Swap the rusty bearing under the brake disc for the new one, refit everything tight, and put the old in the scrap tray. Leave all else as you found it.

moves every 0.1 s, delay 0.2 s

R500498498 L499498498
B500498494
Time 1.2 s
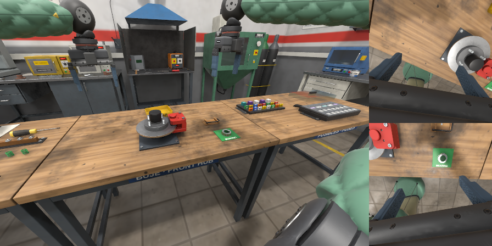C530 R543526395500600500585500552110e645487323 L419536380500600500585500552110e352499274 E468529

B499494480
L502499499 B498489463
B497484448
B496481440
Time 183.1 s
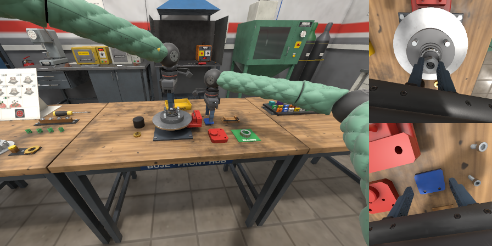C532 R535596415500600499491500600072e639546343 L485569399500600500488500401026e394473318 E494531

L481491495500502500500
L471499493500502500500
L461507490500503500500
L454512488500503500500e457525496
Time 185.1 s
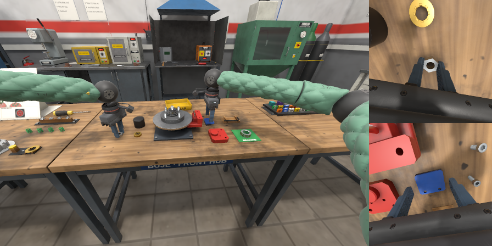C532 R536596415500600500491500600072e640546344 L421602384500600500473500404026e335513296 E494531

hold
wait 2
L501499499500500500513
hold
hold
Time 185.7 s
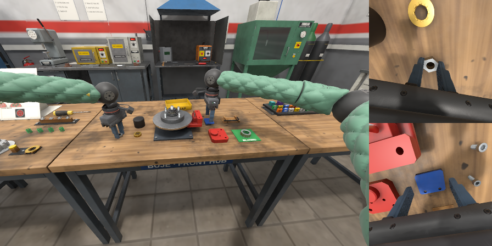C532 R536596415500600500491500600072e640546344 L421603384500600500473500404026e335513296 E494531

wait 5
L501498500
hold
hold
hold
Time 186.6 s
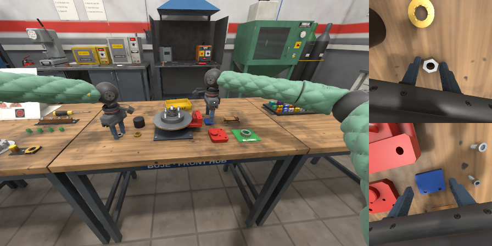C532 R536596415500600500491500600072e640546344 L421603384500600500473500404039e335513297 E494531

L501493499
L501487499
L502480499
L506476500500499500521
L516473503500497500500
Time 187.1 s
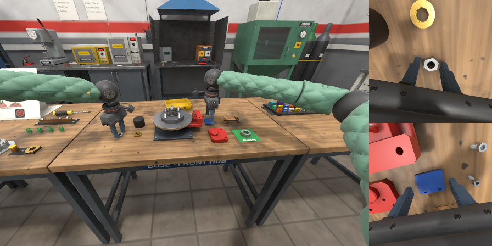C532 R536596415500600500491500600072e640546344 L421600384500600500473500404039e335513296 E494531

L526471505500496500500e521485518
L535471508500496500500e527482523
L541471509500496500500e531482527
L545472510500495500500e534483529
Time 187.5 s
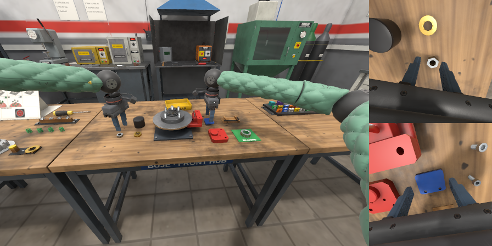C532 R536596415500600500491500600072e640546344 L427590386500600500476500403039e339507298 E494531

L545474509500495500500e535484528
L545476510500495500500e537486528
L546476510500495499500e538487527
L546478510500495499500
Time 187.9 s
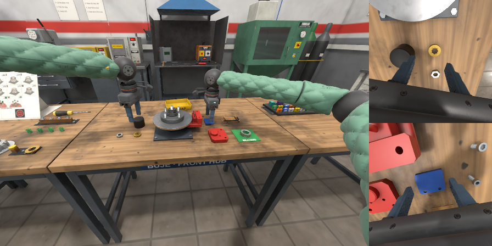C532 R536596415500600500491500600072e640546344 L445579390500600500483500401060e351499307 E494531

L547479510500495500500
L546482510500495500500
L544484510501495500500
L538487509501496499500
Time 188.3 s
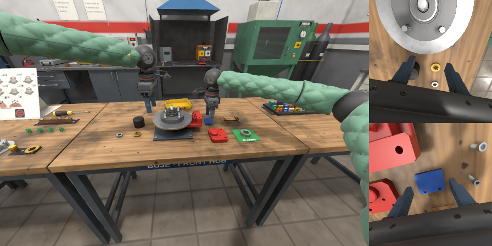C532 R536596415500600500491500600072e640546344 L464570394500600499490499400060e367492316 E494531

L531490507501496499500
L521496504500497500500
L513500502500498500500
L506501500
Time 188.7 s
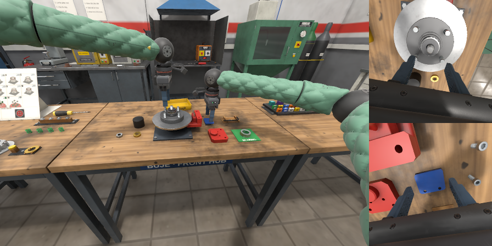C532 R535596415500600500491500600072e639546343 L481565398500600500497500400060e380488323 E494531

hold
hold
hold
hold
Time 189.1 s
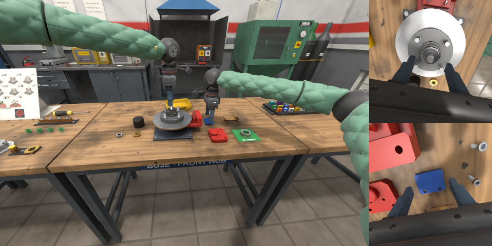C532 R535596415500600500491500600072e639546343 L485565399500600500499500400060e384488325 E494531

L499499499
L498499498
L498499498
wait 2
L500505499e506505507
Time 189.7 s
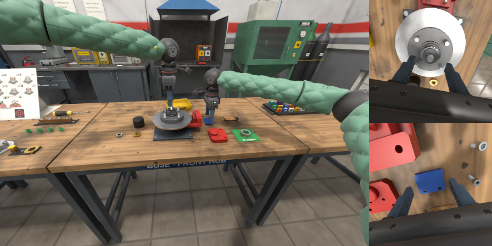C532 R535596415500600500491500600072e639546343 L485566399500600500499500400060e383488325 E494531

L500512500
L500518500
L499522499
L499519499
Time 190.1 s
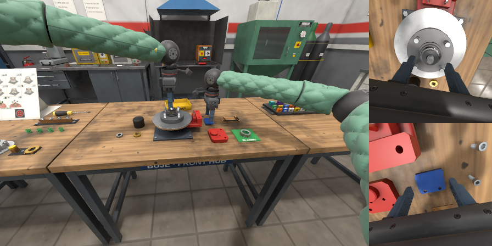C532 R535596415500600500491500600072e639546344 L485568399500600500499500400060e384489325 E494531

L499512499
L499504499
hold
hold
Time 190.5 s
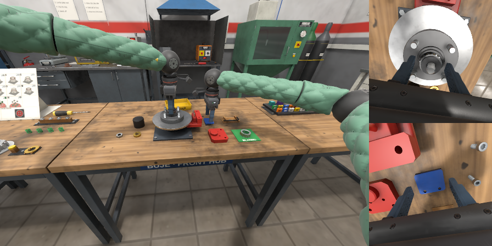C532 R535596415500600500491500600072e639546343 L485576399500600500499500400060e384492327 E494531

L500499498500500500460
L499499499500500500460
L499499499500500500460
L499498499500500500460
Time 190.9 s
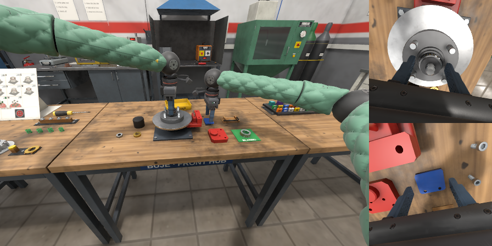C532 R535596415500600500491500600072e639546343 L485577399500600500499500400056e384492327 E494531

L499498499500500500490
L499498499500500500490
L499498499500500500490
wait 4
L499493498
L499486498
L499476499
